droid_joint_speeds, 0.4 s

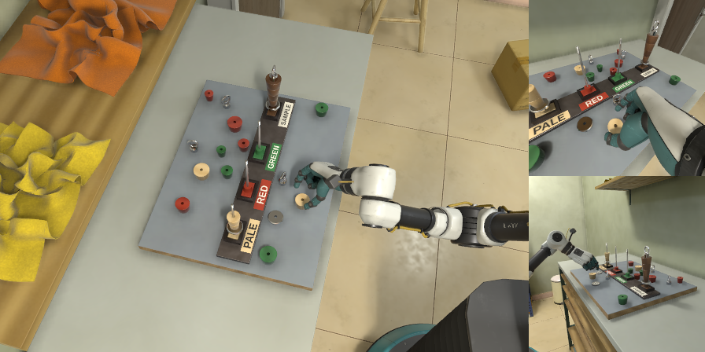R joints 11 24 118 -2 -85 81, 507 -373 81, 49 22 -85, 42 -91 0, 31, tips 15 15 125, 15 78 126, 7 44 74, -10 40 66, -21 39 60. Torso joints 317. Base. Camera 563 229 1162, 3 -51 -86, -100 -7 0

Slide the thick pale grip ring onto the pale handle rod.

[-0.13, 0.14, 0.06, 0.09, 0.05, 0.10, 0.68, 0.000, 0.000, 0.000, 0.000, 0.000, 0.000, 0.000, 0.000, 0.000, 0.000, 0.000, 0.000, 0.000, 0.000, 0.000, 0.000, 0.000, 0.000, 0.000]
